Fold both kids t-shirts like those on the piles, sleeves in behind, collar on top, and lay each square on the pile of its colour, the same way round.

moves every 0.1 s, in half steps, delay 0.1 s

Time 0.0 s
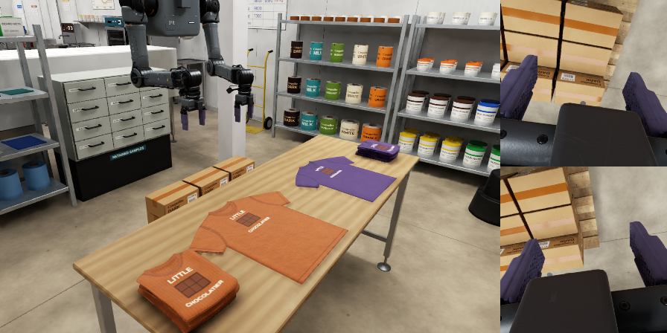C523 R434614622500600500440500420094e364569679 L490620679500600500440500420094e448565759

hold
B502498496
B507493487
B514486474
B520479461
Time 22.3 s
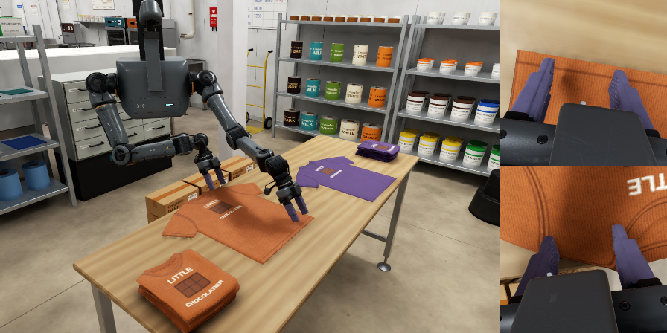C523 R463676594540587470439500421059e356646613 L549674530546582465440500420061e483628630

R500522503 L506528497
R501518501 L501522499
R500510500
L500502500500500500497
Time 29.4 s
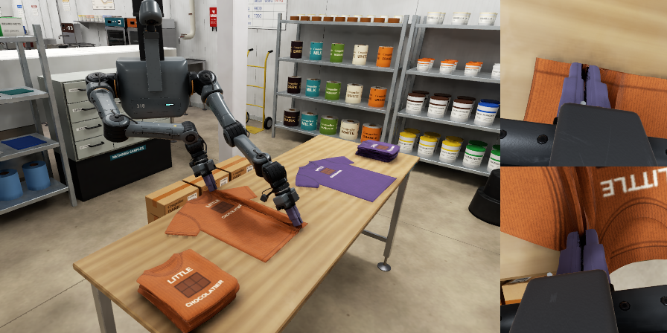C523 R458676588540586470440500420007e364602576 L545677523546582466440500420007e481622623

R491472489 L493476490
R490472487 L491476489499502499500
R487470485499500499500 L491476489
R487468482e486474483 L490476487499500499500
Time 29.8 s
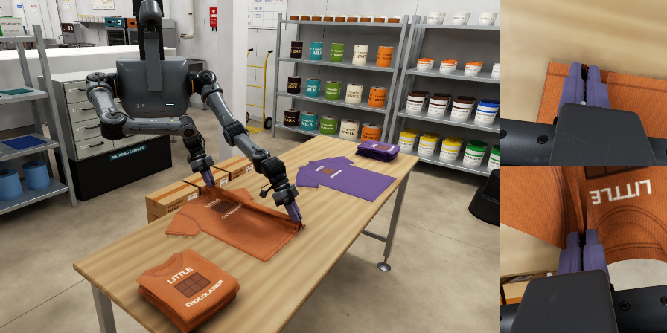C523 R456670585540586470440500420007e362599574 L544671521546582465439500421006e481622622

R486470480e484470482 L490474485
R484468476e483474483 L488476483
R483468478499500499500e479480485 L487476482499500499500
R480466475e474480483 L484476482
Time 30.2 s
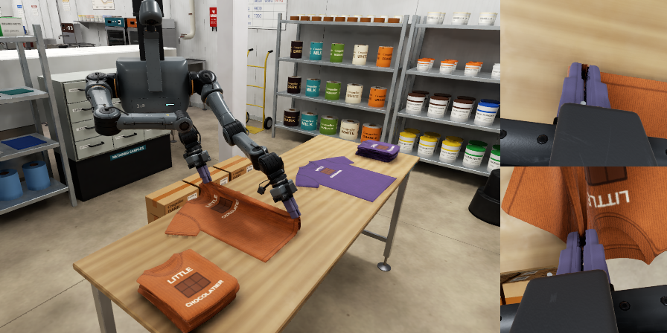C523 R453663581541586469440500420007e359594570 L542665518546581464439500421006e480620620

R478466473e474476483 L483474480
R480466469e471480483 L484474479
R478464468499500499500e466484484 L483472478499500499500
R475462465e463482484 L481472476
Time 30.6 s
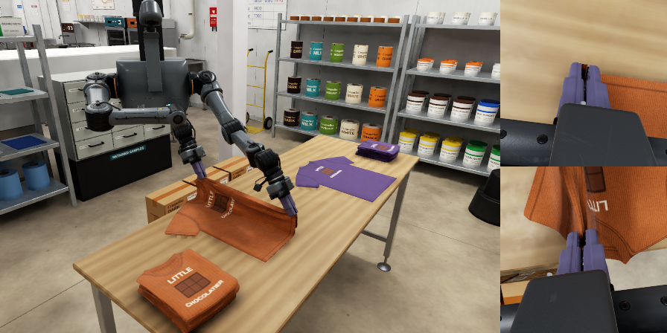C523 R449655575542585469440500420007e353589567 L538660513547581464439500421006e479617617

R473462465e463480484 L477476475500500497500
R474460464499500499500e464472485 L477474472
R471460461e460454484 L480472472
R470460459e460452487 L478470471499500499500
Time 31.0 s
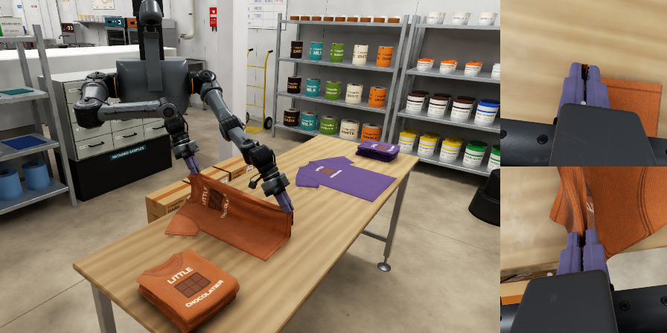C523 R443647567543584468440500420007e345584564 L533654508548580463439500421006e477612613

R470458457e459464488 L475470468
R465458455500500500500e455478489 L474474469
R473466465e465482494 L480476475
R488486483e486492497 L491490489
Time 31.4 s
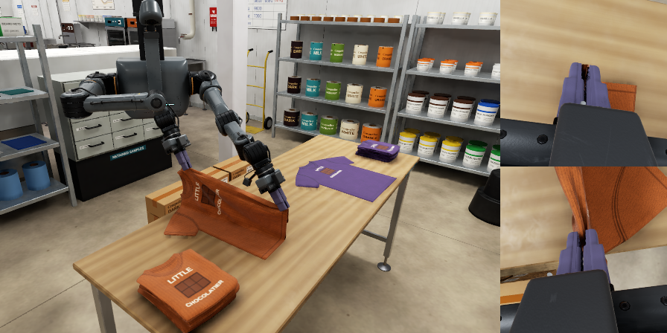C523 R435637558543584467440500420007e335576561 L528647501549579463439500421006e473603607

Re499498499
hold
R500500500
L499502499
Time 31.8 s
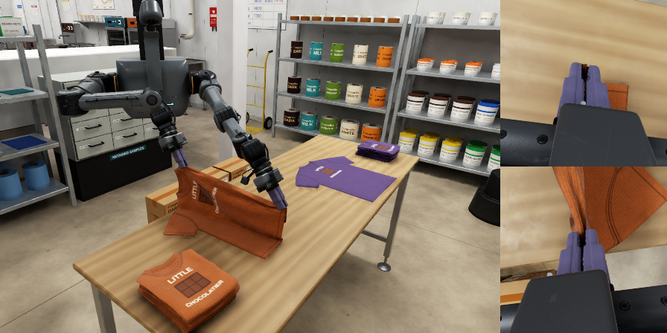C523 R434635556543584468440500420007e333575561 L527646500549579463439500421006e472600606

hold
hold
hold
hold
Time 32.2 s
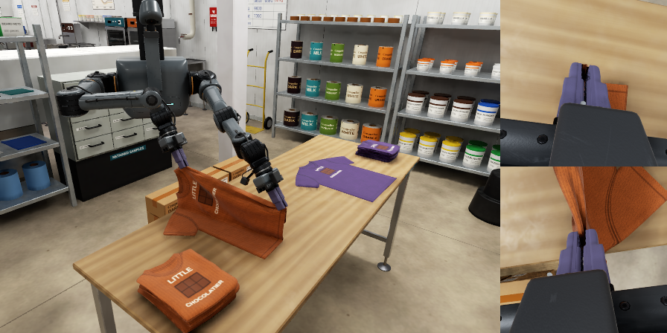C523 R434635556543584467440500420007e333575561 L526646499549579463439500421006e472600606

hold
hold
hold
hold
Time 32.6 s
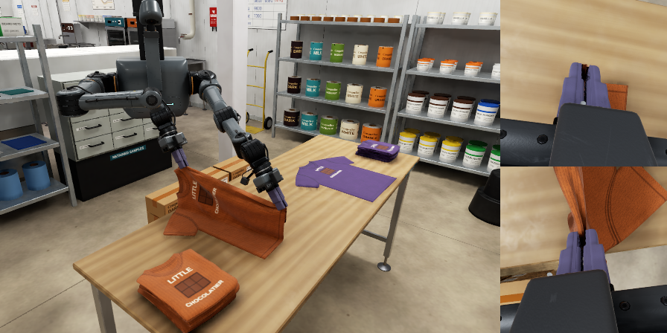C523 R434635556543584467440500420007e333575561 L526646499549579463439500421006e472600606

hold
R506504508499500499500 L509504508497500500500
R513506518497500500500 L517506517496500501500
R516510524497500503500 L519512521497500503500
R517510522496500504500e534484508 L517510520497500503500
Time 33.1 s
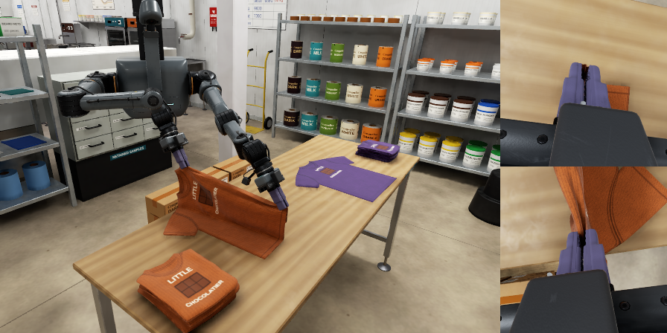C523 R435636557543584467440499420007e335575561 L528647501548579462439499421006e474604608

R516512518e534472505 L514512517496500504500
R516514521497500503500e531478508 L513512518496500504500
R516518524497500503500 L513514518496500504500
R516522524497500503500 L513518518496500504500
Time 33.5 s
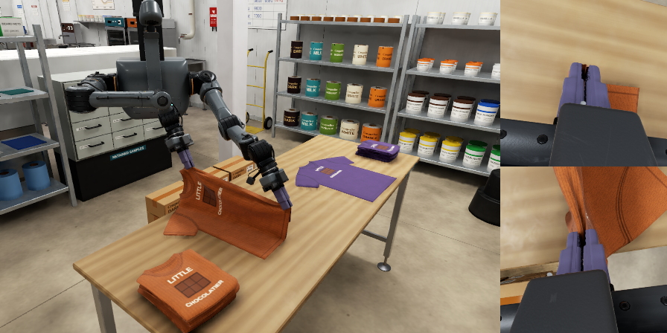C523 R439639562541584464440495420007e342571563 L532649505546579460439495421006e476612613

R516524524497500503500 L513516515496500504500
R517528525499500504500 L513518515497500503500
R519532524497500506500 L513522515497500503500
R519534524 L513522515496500504500
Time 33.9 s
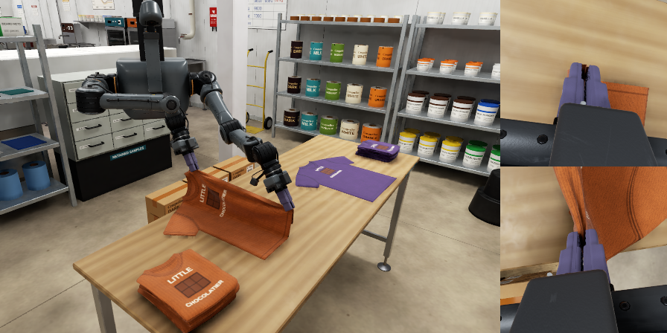C523 R443644567539584463440492420007e350573565 L534653509543580458440490421006e478617616

R517534525497500503500 L513522515496500504500
R517534525497500503500 L510522515496500504500
R519536527497500503500 L510524515496500504500
R519536524497502503500 L512524514496500504500
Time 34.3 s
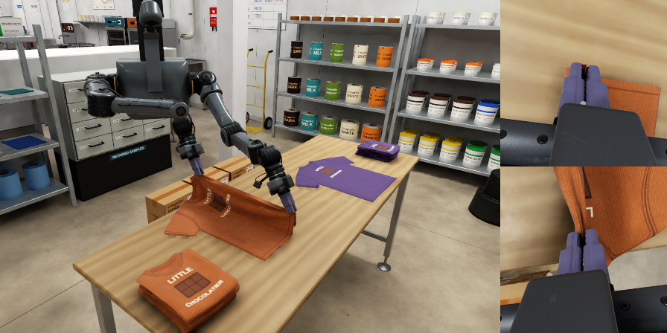C523 R447652573536585461440489420007e358577568 L537658513541580455440486421006e478622620

R517536522497500503500 L512524514496500504500
R517536522497500503500 L510522513496500504500
R516534524497500503500 L509524514496500504500
R517532525497500503500 L510522515496500504500
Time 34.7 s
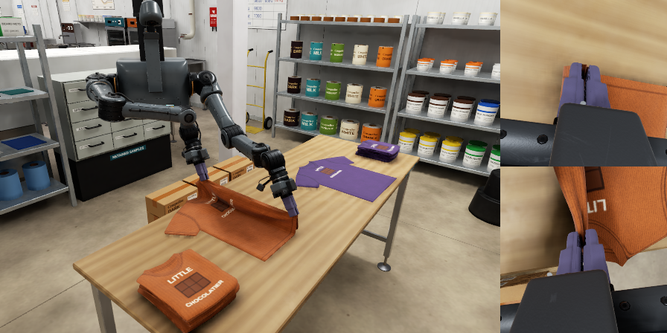C523 R451660578534585459440486421007e366582572 L540664516538580453441482422006e478625623

R517532522499500504500 L512522514496502504500e504508515
R516532521499500504500 L512520514496502504500
R516528521497500503500 L512520514496500504500
R516526521497500503500 L510520515496500504500
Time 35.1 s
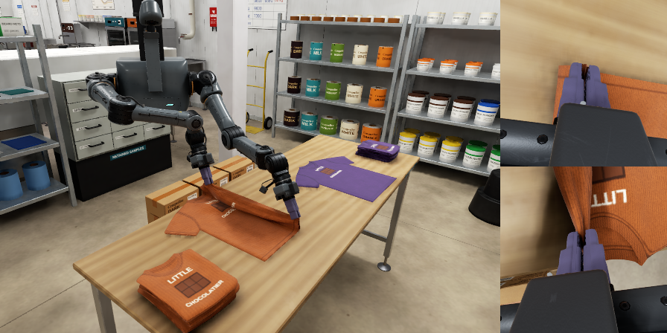C523 R455668583532585458441483421007e373586577 L542668519535579450441477423006e479627626

R513522521497500503500 L510518515496500504500
R513520518497500503500 L512516514496500504500
R512516517497500503500 L512514514496500504500
R513514518497500503500 L512512514496500504500
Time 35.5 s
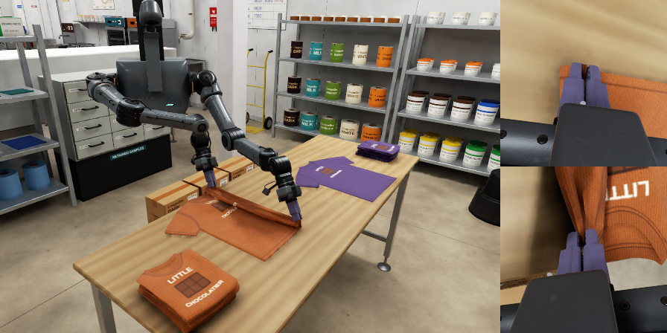C523 R458673588530585456441480422007e378589582 L544673522532579447442473424006e479630628

R512512517496500504500 L512512517494500503500
R512512514494500503500e516518521 L512512517496500501500
R513510515496500501500e505542518 L510512515497500503500
R510508513497500503500e499554518 L510510513496500504500
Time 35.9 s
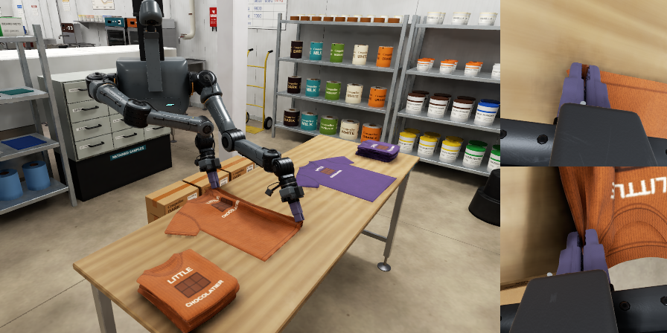C523 R461676591528584453442476422007e383592587 L547675526530578445442469425006e479632631

R504506507e497536511
Re497514503 L503502503
hold
hold
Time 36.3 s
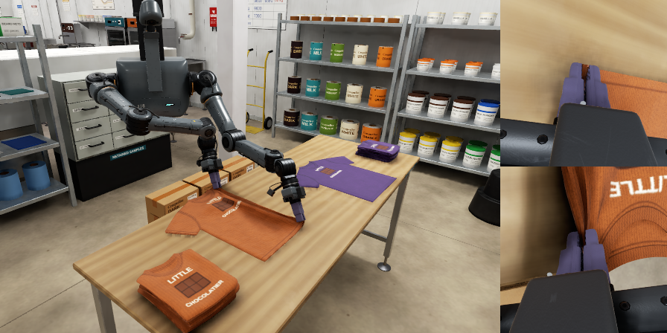C523 R462677593526584452442474423007e383600590 L549677528529577443443466425006e479633631

hold
R500500500
hold
L504500496
R501500501501500499500 L508500494
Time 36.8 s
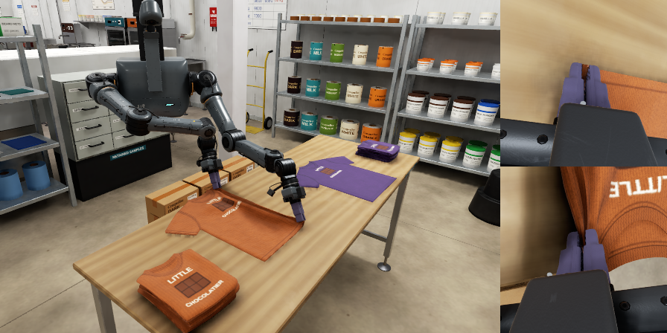C523 R462677593526584452442474423007e383600590 L549677528529577443443466425006e479633631

L510500496
R501500501501500499500 L508498497
R501500504501500499500 L506500503
R503500506500500497500 L504500504
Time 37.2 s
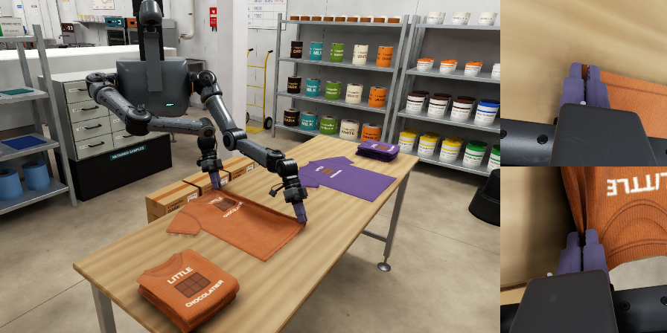C523 R463677593528584453442476423007e382600590 L550677527529577443443466425006e480631630

R504500507500500497500 L506500506
R506500508500498497500 L507500507
R507500510500498497500 L509500508
R506500511500500497500 L507500510
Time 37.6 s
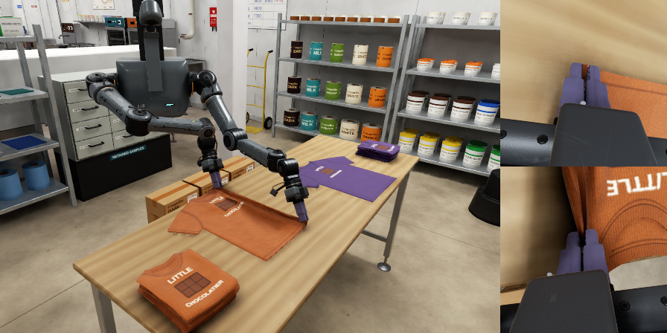C523 R464677594529583453442477422007e382601590 L551677528529577443443466425006e481631631

R507498513501500496500 L509500511
R509498514e499512504 L510500513
R510500513500500497500e499522510 L510500513
R510502515e497526511 L510500513
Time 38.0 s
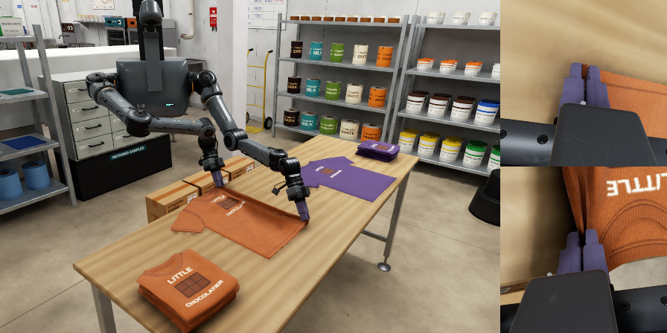C523 R466677597532583453441479422007e383602591 L554677531528577443443466425006e481632632

R507500510e497518506 L509500508
hold
R499500499499500499500
hold
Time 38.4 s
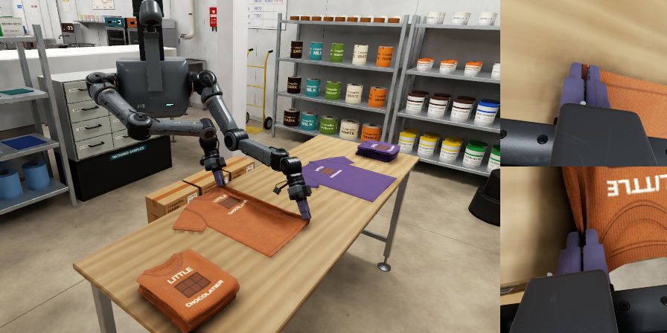C523 R467677599533582453441479422007e382606592 L555677532528577443443466425006e482632633

hold
R501498501500500500509 L500500500500500500510
L500500500
R500500500
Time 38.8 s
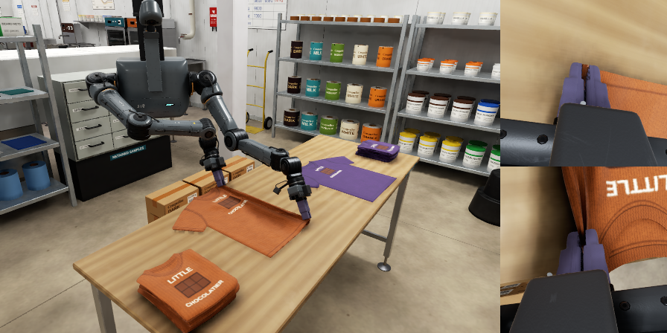C523 R467677599533582453441479422007e382606592 L555677532528577443443466425006e482632633

hold
hold
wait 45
R500500500500500500507 L500500500500500500507
R503500503503500497500 L501500504
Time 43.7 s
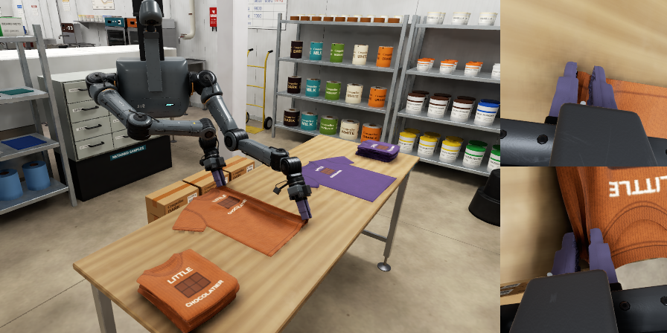C523 R467677599533582453441479422016e382606592 L555677532528577443443466425016e482632633

R504500507504500496514 L503500508500500500514
R506500508504498496500 L503500511
R509500511506498494504e490512496 L504500513500500500515
R509498511504500493500e487520499 L507498513
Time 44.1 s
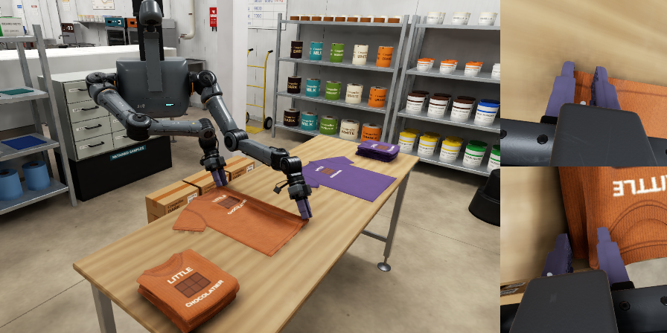C523 R468677600535582455441482421030e381606591 L555677534528577443443466425028e482633634

R509494511504500493500e487516496 L509496514501500499500
R510492513507500493500 L509492514503500497500
R510490513507500493503 L509490514503500497504
R507486510506500494500 L507486513
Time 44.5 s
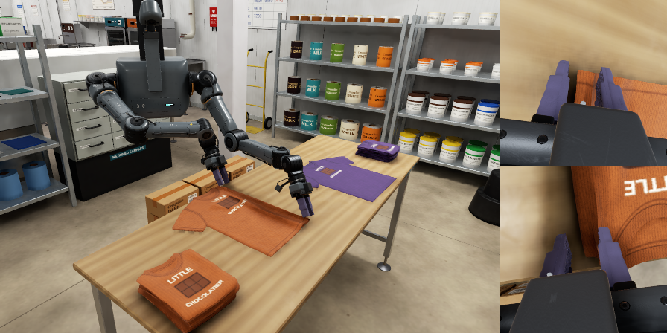C523 R470676603540582459440489421032e379609591 L557676537529578444443468425031e482634636

R504482507506500494505 L506482511503500500505
R500478503506500494500 L502472507506500497500
R494472497504500496505 L499462507508500494505
R489466495504500499500 L494454509510500493500
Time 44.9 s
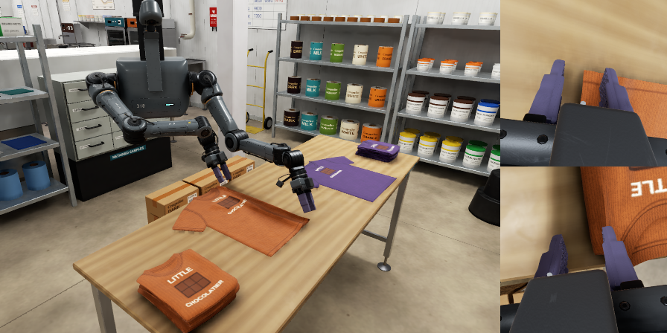C523 R471672605544582462440495420040e377609589 L558671539531579446442471424040e483634637

R484462493504500499505 L493448510510500493505
R484464493503500497500 L492452509510500493500
R483470489503500497500 L489462509510500493500
R479480485503504500500e488492486 L485476510507504496500
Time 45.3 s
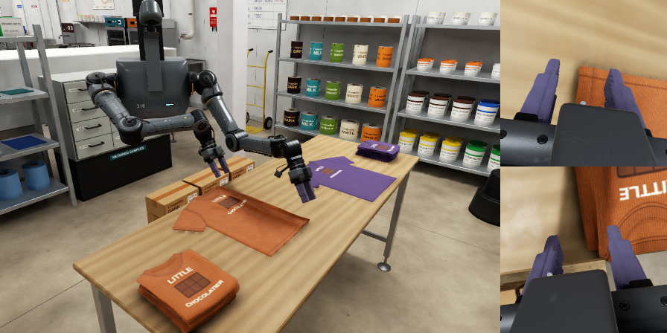C523 R468664603545582465440499420050e375608586 L557661541535580452441480422050e483635637

R476486482504510501500e496478485 L482488510506510497500
R473488474503512503500e494466477 L476492510504512499500
R468488467501510501503e487462473 L469490509503510500503
R461488460501510501500e478454465 L459492508506510500500
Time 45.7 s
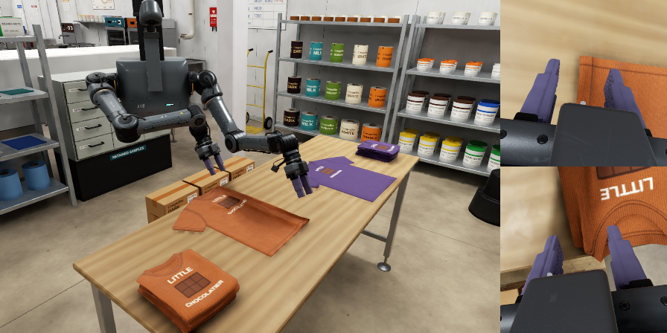C523 R462660599543583464435501424050e372604582 L553657544535581454436485425050e482636639

R455490454503512503500e474450464 L453494508506512500500
R452490448503512503500e468446464 L449492506503512500500
R450490446503510503500e461440462 L445492505503510500500
R445490439503510503500e454430461 L441496507506510500500
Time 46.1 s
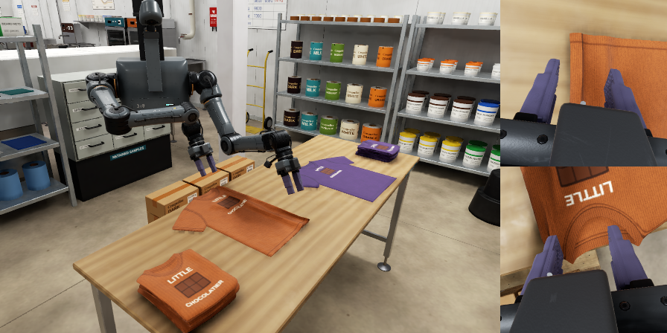C523 R453658589539584462429501430053e366593574 L543655546531583453429487430053e476640639

R441492434503510503500e450424465 L436494508506512500500
R439492430501510501500e440450470 L432494507504512499500
R438492429503510500500e427478471 L431496505504510499500
R437492427504510501503 L429498507506510500500
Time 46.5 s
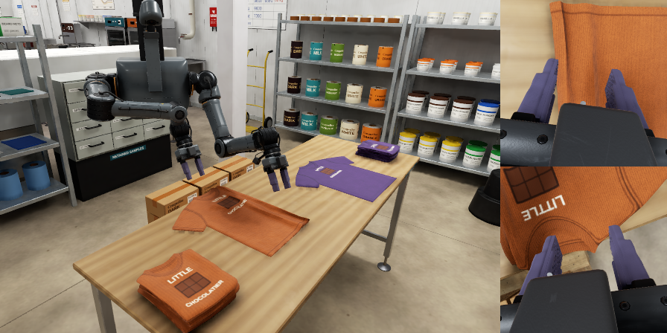C523 R440656574535585460424501435053e354579566 L529653547528584454424490436053e468645640

R435492423503512503500 L425496505504512501503
R434492422503512503500 L425494505504512501500
R432494420503510503500 L425496505504510499500
R432494420501510501500e423488490 L425498505504510499500
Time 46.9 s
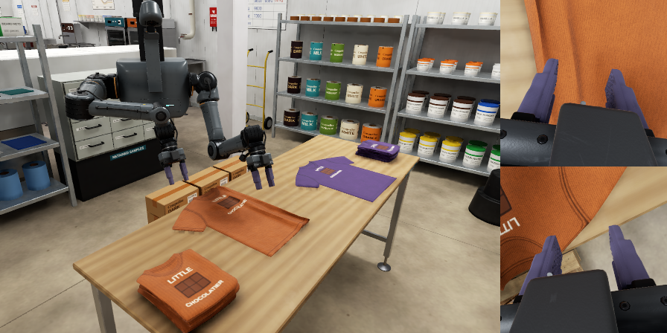C523 R425654558530587460418502442055e337578561 L512652549524586454418492443053e460649641

R434494422501512501500 L425498505506510500500
R434494422501512501500 L425496505506512500500
R435496423503510503500 L427498504504512501500
R437496425503510503500 L427498504503512500500
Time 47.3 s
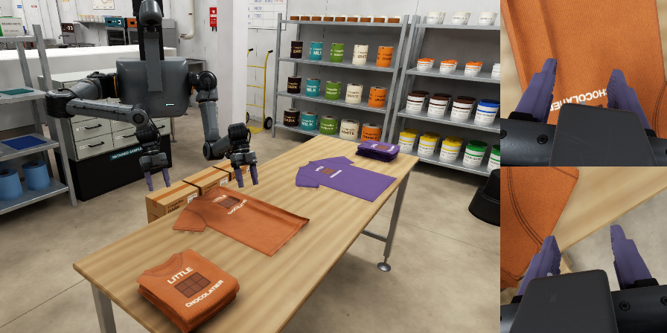C523 R410652540526588459414502449056e321576560 L495651550521587456414495449056e453650644

R439496427501510501503e452492504 L429498504504510499500
R442496430501510501500e460486503 L434498505506510500503
R444494432501512501500e468492502 L436496502506512500500
R445494436501512501500 L439498502506512500500
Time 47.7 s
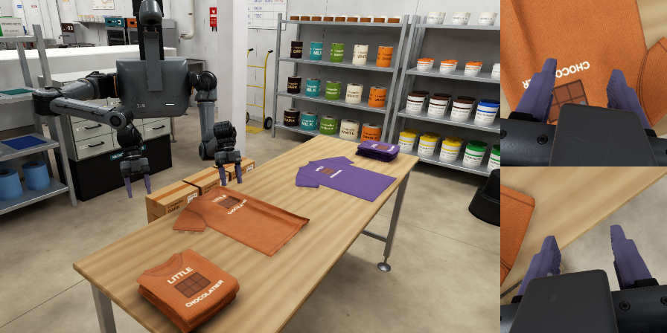C523 R396652524521589459410501456056e310574561 L479651552518588457410497457056e447652646

R450494440503510503500 L443496504503510500500
R454496447503510503500 L448498505503510500500
R458496451501510501500 L452498504506512500500
R464496457501512501500 L459498502506512500500e473496493
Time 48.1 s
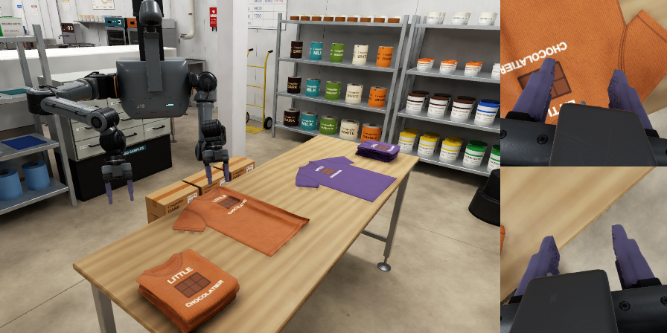C523 R384650510516590459407500464059e305574562 L466650553515589458407499464059e443653646

R468496464501510501500 L466498501503510500500
R483498480501506501500 L480500503
L494500503
hold
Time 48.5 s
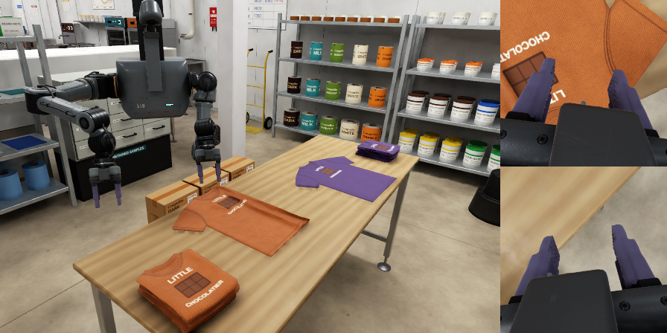C523 R377650503513591460404500471059e304574563 L459650553512590459404500471059e439652646

R501500499
hold
hold
B500499504
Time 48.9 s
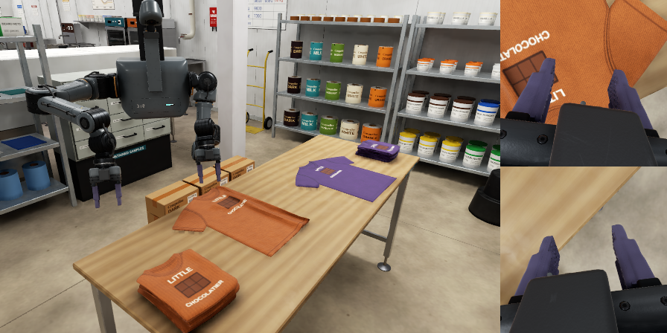C523 R378650503512591459404500471059e304574562 L459650553512591459404500471059e439652646

B500496512
B500492520
B500489528
R497500500 B500486536
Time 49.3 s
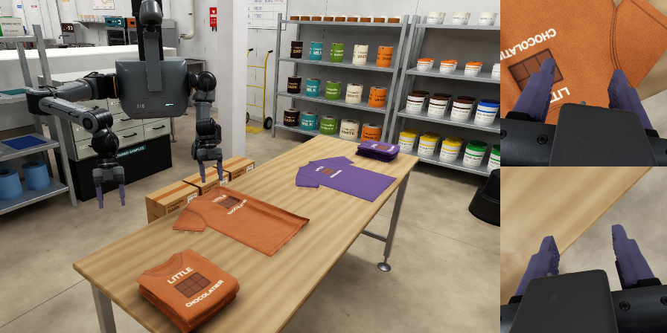C523 R382650502514591460405500467059e307574559 L462650556514591460405500468059e438652647

B501483543
B501481549
B501479555
B501477561
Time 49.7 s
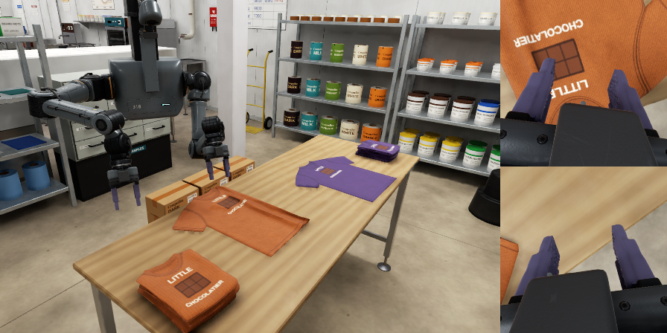C523 R397650502519591462410500455059e315574548 L469650565519591462410500456059e434652653

B502474567
B502473571
B502472574
B502471576
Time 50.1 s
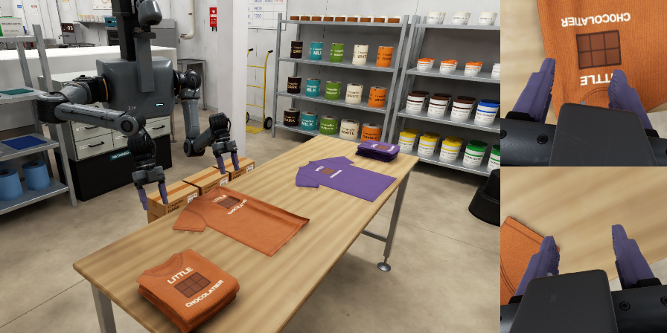C523 R421650504526591467421500438059e331574534 L479650581526591466421500438059e426652660

B502470578
B502469580
B502469581
B503469580
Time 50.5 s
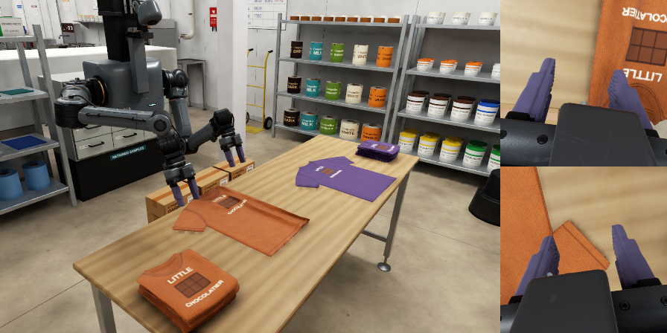C523 R448650514533591474439500421059e354574521 L486650602533591474439500421059e416652666

B503470578
B502471576
B502472573
B502473569
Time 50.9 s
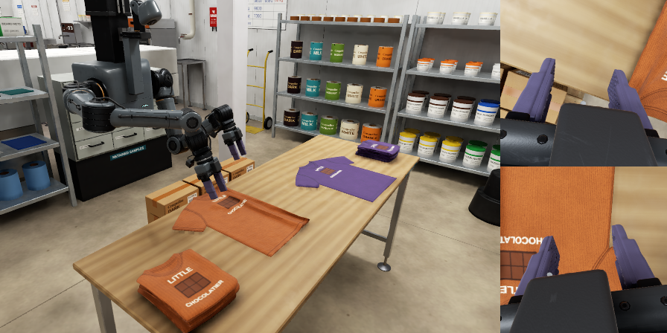C523 R473650530539591483460500408059e380574514 L488650625539590483460500409059e404652669

B501475564
B501478559
B501480553
B501482547
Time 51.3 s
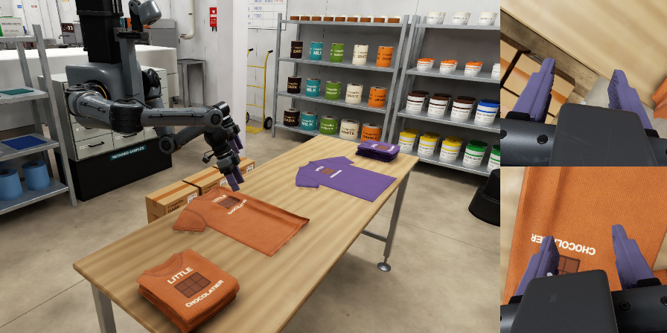C523 R488650545541591490477500403059e402574513 L485650641541590490477500403059e394652670

B501485540
B500488532
B500490524
B500493517
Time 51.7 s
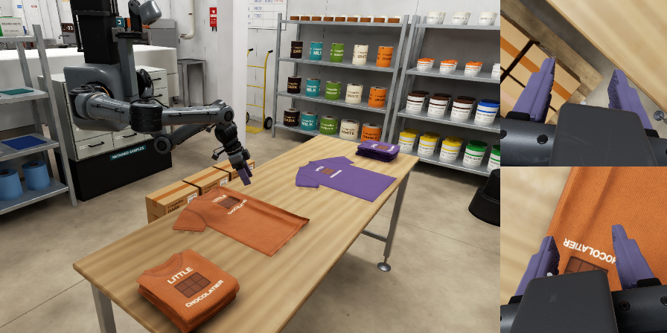C523 R498650560542591496492500400059e415574514 L481650654542590496492500400059e387652670

B500497509
hold
hold
hold
